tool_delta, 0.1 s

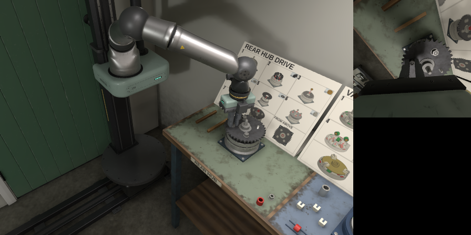R 213 649 729, 0 100 -1, 95 0 31, 13. Base. Camera 1559, 1 65 76, 100 -1 0

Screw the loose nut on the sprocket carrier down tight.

R500500500499500559494
